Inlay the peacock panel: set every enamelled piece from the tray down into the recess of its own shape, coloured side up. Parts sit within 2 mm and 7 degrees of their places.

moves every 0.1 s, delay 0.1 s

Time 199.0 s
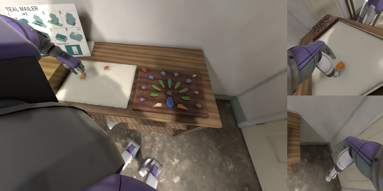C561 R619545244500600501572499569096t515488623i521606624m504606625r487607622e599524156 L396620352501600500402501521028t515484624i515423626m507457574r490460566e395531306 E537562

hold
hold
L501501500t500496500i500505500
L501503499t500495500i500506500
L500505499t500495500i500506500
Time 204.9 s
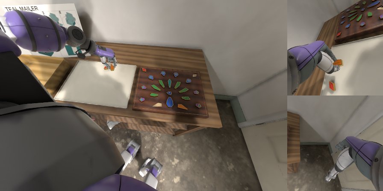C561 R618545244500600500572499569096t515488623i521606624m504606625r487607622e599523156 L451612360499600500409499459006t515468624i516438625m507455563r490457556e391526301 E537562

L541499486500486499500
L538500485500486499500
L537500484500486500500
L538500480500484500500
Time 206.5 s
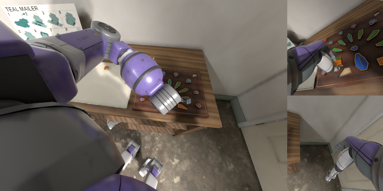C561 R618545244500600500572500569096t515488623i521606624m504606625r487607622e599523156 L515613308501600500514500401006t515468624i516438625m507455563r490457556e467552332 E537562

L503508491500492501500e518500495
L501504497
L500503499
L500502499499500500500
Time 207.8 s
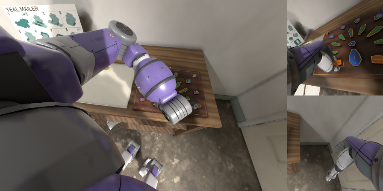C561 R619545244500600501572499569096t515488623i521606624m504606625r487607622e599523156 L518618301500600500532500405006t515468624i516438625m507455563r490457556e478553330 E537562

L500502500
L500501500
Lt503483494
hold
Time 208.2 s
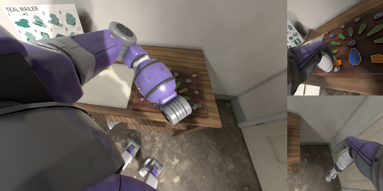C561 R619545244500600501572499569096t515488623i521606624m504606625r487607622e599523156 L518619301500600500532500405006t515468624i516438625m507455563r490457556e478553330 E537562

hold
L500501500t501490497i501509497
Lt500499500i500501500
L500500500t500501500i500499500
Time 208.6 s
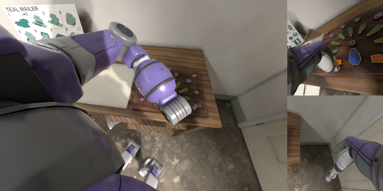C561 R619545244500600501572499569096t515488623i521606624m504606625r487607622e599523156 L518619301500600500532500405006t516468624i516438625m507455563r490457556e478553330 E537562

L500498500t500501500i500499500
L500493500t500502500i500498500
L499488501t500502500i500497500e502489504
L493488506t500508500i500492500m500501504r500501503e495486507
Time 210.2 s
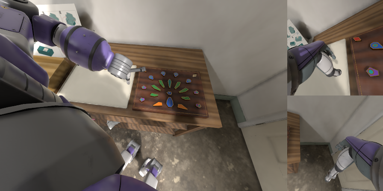C561 R619545244500600501572499569096t515488623i521606624m504606625r487607622e599523156 L474612337500600499528499404027t515482624i515424625m506457574r490460566e411532321 E537562

L452499541500501500500
L451499541500501500500
L453501539
L457506536501501500500
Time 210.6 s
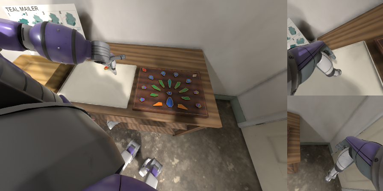C561 R619545244500600501572499569096t515488623i521606624m504606625r487607622e599523156 L453612355500600499526499403027t515482624i515424625m506457574r490460566e395530306 E537562

L464511531
L473515523501501500500
L481517516
L490513509
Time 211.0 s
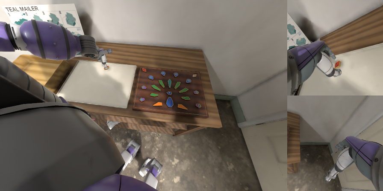C561 R619545244500600501572499569096t515488623i521606624m504606625r487607622e599523156 L435616370500600500525500403027t515482624i515424625m506457574r490460566e392530302 E537562

L496507504
hold
hold
hold
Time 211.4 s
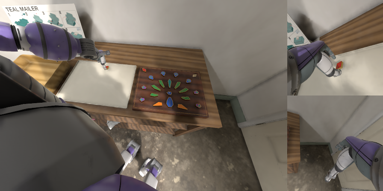C561 R619545244500600501572499569096t515488623i521606624m504606625r487607622e599523156 L432620373500600500524500403027t515482624i515424625m506457574r490460566e393530304 E537562

hold
Lt500497500i500503500
L500503500t500495500i500505500
L501505500t500495500i500505500
L501506500t500495500i500505500
L500506500t500496500i500505500
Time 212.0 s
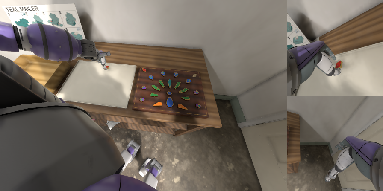C561 R619545244500600501572499569096t515488623i521606624m504606625r487607622e599523156 L432621373500600500524500403020t515477624i515428625m506457574r490460566e394530304 E537562

L499506500t500496500i500505500
L499506500t500496500i500505500
L500505500t500496500i500505500
L500504500t499496500i500505500
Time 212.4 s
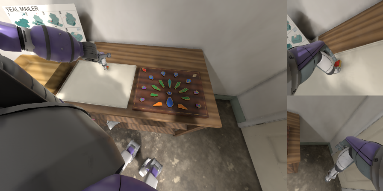C561 R619545244500600501572499569096t515488623i521606624m504606625r487607622e599523156 L432624373500600500524500403013t515473624i515434626m506457574r490460566e395530306 E537562

Lt500496500i501505500
Lt500500499i500502500
Lt501493498i501507498m500500499r500500499
Lt502486496i502513495m500500497r500500497
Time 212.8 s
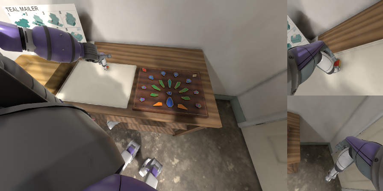C561 R619545244500600501572499569096t515488623i521606624m504606625r487607622e599523156 L432625373500600500524500403009t515471624i515437626m506457574r490460566e395531306 E537562

Lt502482495i503517494
Lm500500497r500500497
Lt501482494i502516494m500500497r500500497
Lm500500497
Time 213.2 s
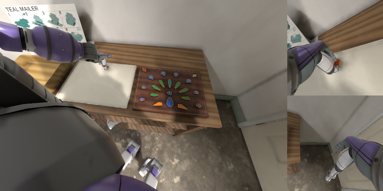C561 R619545244500600501572499569096t515488623i521606624m504606625r487607622e599523156 L432625373500600500524500403007t515469624i516439625m506456570r490460562e395531306 E537562

Lt502483494m500500497r500499497
L501495500
L501486500t502483495i503517494m500500497r500499497
L506479499
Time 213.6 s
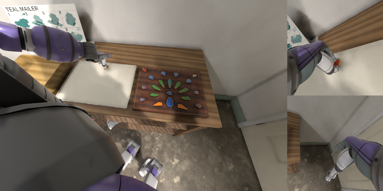C561 R619545244500600500572499569096t515488623i521606624m504606625r487607622e599523156 L432623372500600500524500403007t515469624i515439625m506456567r490459559e395530306 E537562

L514476498m500500497r500499498
L527479496
L539483495
L551488494m500499499r500499499
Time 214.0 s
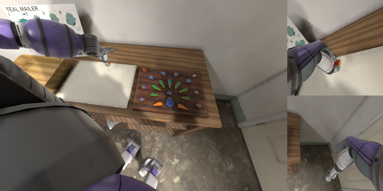C561 R619545244500600501572499569096t515488623i521606624m504606625r487607622e599523156 L440614371500600500524500403007t515469624i516439625m506456564r490458556e394530304 E537562

L558494492
L562498491499501500500e536501536
L561499492e543499536
L563498492
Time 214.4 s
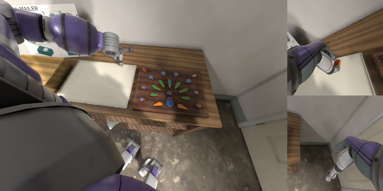C561 R618545244500600500572499569096t515488623i521606624m504606625r487607622e599523156 L465612368500600500524500403007t515469624i516439625m506455563r490457556e405531317 E537562

L561501491
L562501491
L561500492e555503522
L561500492e556503517
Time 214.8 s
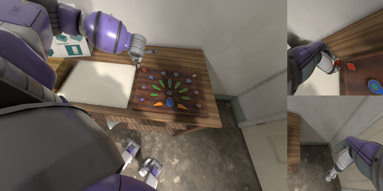C561 R619545244500600500572499569096t515488623i521606624m504606625r487607622e599523156 L491612365499600499524500403007t515469624i516439625m506455563r490457556e426532330 E537562

L562499492e559502513
L560500491e557505507
L561500491501501499500e557507502
L562499492e558506498
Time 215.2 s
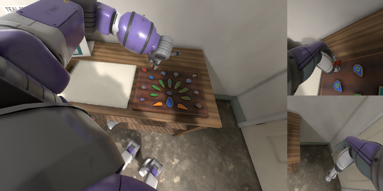C561 R619545244500600500572499569096t515488623i521606624m504606625r487607622e599523156 L518612362500600500524500403007t515469624i516439625m506455563r490457556e451533336 E537562

L562500492e560507493
L561499492500500500500e557507488
L562499491e558508483
L561501491e557509477
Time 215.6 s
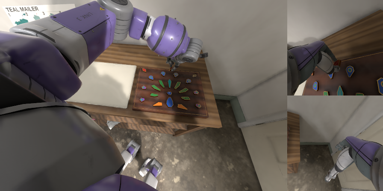C561 R619545244500600500572499569096t515488623i521606624m504606625r487607622e599523156 L544612359500600500523500403007t515469624i516439625m506455563r490457556e477536334 E537562

L562500491e558509470
L557501492e554510466
L549506493e549514461
L539508496501501499500e540517461
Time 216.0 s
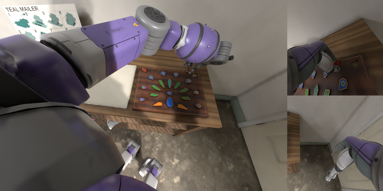C561 R618545244500600500572500569096t515488623i521606624m504606625r487607622e599523156 L570612355499600499523499403007t515469624i516439625m506455563r490457556e501540322 E537562

L528509498e532517462
L516509499e522514471
L507506500t503483494e511508484
L502504501e505505493
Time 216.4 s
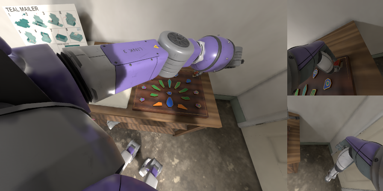C561 R619545244500600500572499569096t515488623i521606624m504606625r487607622e599523156 L580616354500600499523499403007t515469624i516439625m506455563r490457556e516547306 E537562

L500503501e502503497
Le501501499
hold
hold
hold
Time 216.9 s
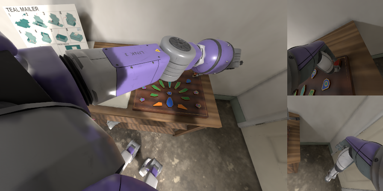C561 R619545244500600500572499569096t515488623i521606624m504606625r487607622e599523156 L581617354500600500522500403007t516469624i516439625m506455563r490457556e518548304 E537562

L500501501500502500500
L500502500500503500500
L499504500
L499504501
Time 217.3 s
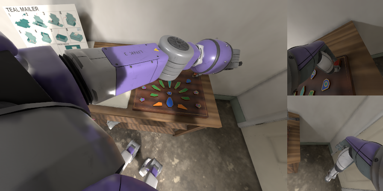C561 R619545244500600500572499569096t515488623i521606624m504606625r487607622e599523156 L581618354500600500520500402007t516469624i516439625m506455563r490457556e517549305 E537562

L500503500
L501502500
hold
L500500500
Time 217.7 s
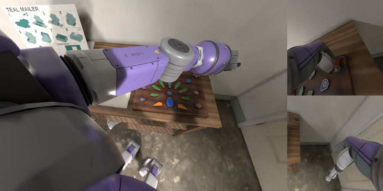C561 R619545244500600500572499569096t515488623i521606624m504606625r487607622e599523156 L581619355500600500520500402007t516469624i516439625m506455563r490457556e517549304 E537562

hold
hold
L500500500t501488497i502512496
L500501500t500497499i500504499
L500500500t500501500i500499500
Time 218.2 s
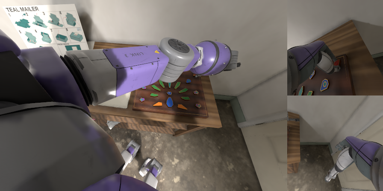C561 R619545244500600501572499569096t515488623i521606624m504606625r487607622e599523156 L580620355500600500520500402008t516470624i516439625m506455563r490457556e517550304 E537562

L500498500t500501500i500498500
L500493500t500501500i500498500
L499487500t500502500i500498500
L493483498t500506500i500493500m500501503r500501503
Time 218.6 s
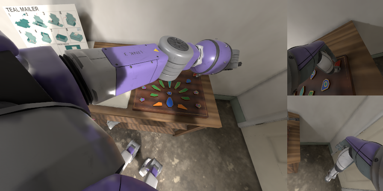C561 R619545244500600500572499569096t515488623i521606624m504606625r487607622e599523156 L581618354500600500520500402010t516471624i516436625m506455563r490457556e517549305 E537562

L487480495t500512500i500488500m500502504r500502506
L477476492t499516500i499484500m500502507r500503507
L468471488t499513500i499486500m500500506r500502506
L461468486m500499506r500501504
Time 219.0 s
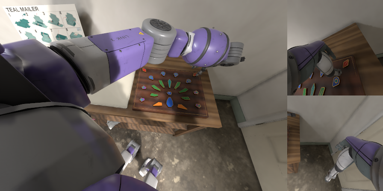C561 R619545244500600501572499569096t515488623i521606624m504606625r487607622e599523156 L575610352500600501520501402027t516483624i515424625m506457568r490459561e506544317 E537562

L458467485499500501500r500500503
L460470486
L467475488t500501500m500500501
L475483491
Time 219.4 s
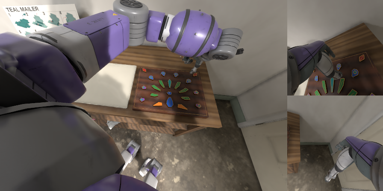C561 R619545244500600501572499569096t515488623i521606624m504606625r487607622e599523156 L559596346501600501520501402039t515490624i515416625m506456573r490460566e489538330 E537562

L483488494
L490493496
hold
hold
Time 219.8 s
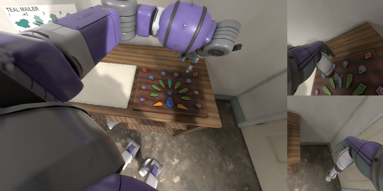C561 R619545244500600501572499569096t515488623i521606624m504606625r487607622e599523156 L550590343500600500520500402040t515491624i515416625m506456574r490460566e481536333 E537562

L500500500
hold
hold
hold
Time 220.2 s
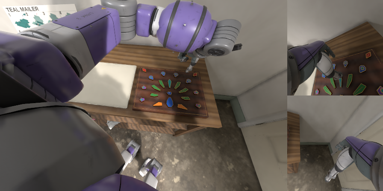C561 R619545244500600501572499569096t515488623i521606624m504606625r487607622e599523156 L550590343500600500520500402040t515491624i515416625m506456574r490460566e481536333 E537562

hold
hold
hold
hold
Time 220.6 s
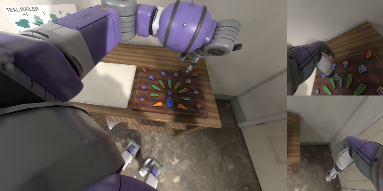C561 R619545244500600501572499569096t515488623i521606624m504606625r487607622e599523156 L550590343500600500520500402040t515491624i515416625m506456574r490460566e481536333 E537562

done
